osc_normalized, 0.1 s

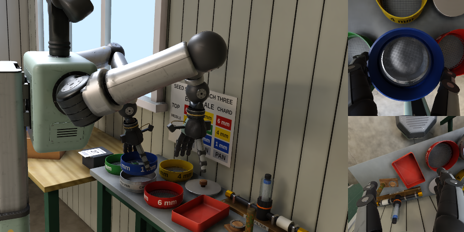R 456 -164 241, 0 0 -100, 0 100 0, 126, tips 0 -75 145, 23 74 147, 0 74 147, -23 74 147. L 397 182 114, 24 2 -97, 7 -100 -1, 126, tips 0 84 140, 23 -82 142, 0 -85 140, -23 -82 142. Base. Camera -156 -1244 720, 43 87 -26, 90 -43 6

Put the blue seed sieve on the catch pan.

[0.000, 0.000, 0.000, 0.000, 0.000, 0.000, -1.00, 0.000, 0.000, 0.000, 0.000, 0.000, 0.000, 0.000, 0.000, 0.000, 0.000, 0.000, 0.000, -0.001, 0.002, -0.024, -0.003, 0.008, 0.000, -1.00, 0.000, 0.000, 0.000, 0.000, 0.000, 0.000, 0.000, 0.000, 0.000, 0.000, 0.000, 0.000, 0.000, 0.000, 0.000]
